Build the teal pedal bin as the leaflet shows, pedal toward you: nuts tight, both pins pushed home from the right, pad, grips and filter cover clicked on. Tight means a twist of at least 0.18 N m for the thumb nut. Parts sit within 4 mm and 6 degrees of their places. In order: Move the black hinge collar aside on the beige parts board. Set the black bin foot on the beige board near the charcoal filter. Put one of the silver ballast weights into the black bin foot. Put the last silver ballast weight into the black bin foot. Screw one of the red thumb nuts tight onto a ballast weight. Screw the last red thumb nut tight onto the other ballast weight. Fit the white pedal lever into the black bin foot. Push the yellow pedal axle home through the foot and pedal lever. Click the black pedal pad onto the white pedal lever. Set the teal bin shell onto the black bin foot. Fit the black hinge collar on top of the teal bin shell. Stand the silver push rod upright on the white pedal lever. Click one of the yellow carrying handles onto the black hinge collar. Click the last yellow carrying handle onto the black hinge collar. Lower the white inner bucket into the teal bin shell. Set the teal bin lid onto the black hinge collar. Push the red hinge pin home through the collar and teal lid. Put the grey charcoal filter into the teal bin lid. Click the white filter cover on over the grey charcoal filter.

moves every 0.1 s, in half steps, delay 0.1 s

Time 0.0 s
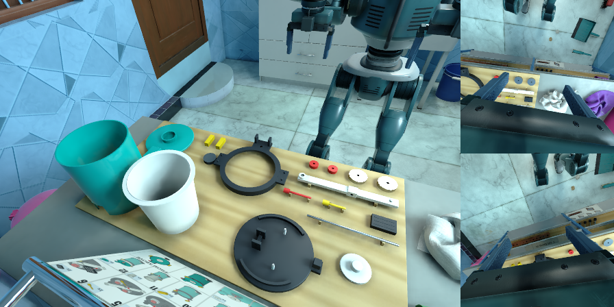C545 R553589446501600499586499448110e514546510 L613577382500600500586500449110e687533383

hold
B501499500
B504496501
B507492502
B511488502
B514484503
B518481504
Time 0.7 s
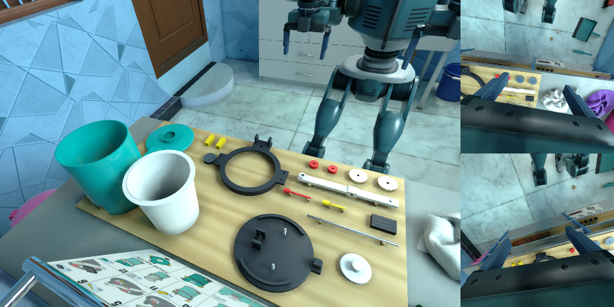C545 R548589445501600499586499449110e508546508 L608577381500600500586500449110e681533382

B521478504
B524475504
B526472505
B528469506
B530467507
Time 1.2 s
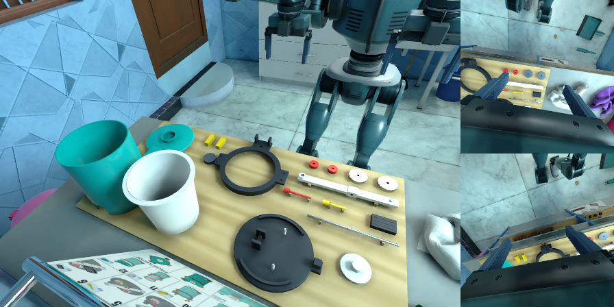C545 R531589439501600499587499450110e488546501 L592577376500600500587500451110e664533379

B532466507
B534464507
B534463507
B535463507
B535463507
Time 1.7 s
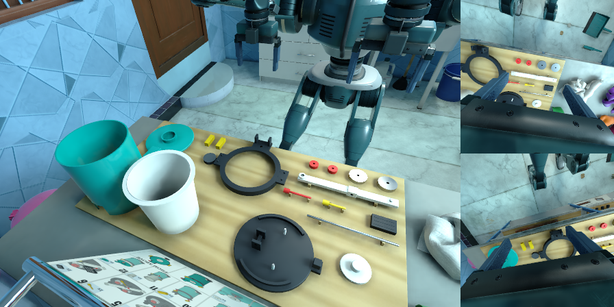C545 R506589430501600499588499453110e461546491 L569577369500600500588500453110e640533373

B535463507
B534463507
B533464507
B531466506
B530468506
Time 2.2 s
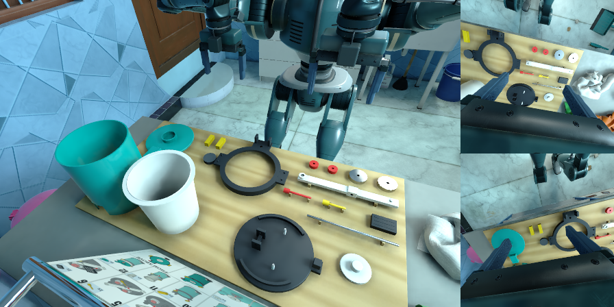C545 R480589420501600499589499455110e435546481 L545577361500600500590500456110e617533368

B528470506
B525473505
B522476504
B520479504
B517482504
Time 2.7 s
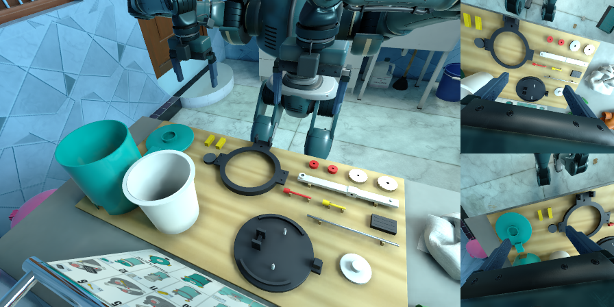C545 R461589413501600500590499457110e415546472 L527577355500600500590500457110e600533363

B514485503
B510489502
B506493501
hold
hold
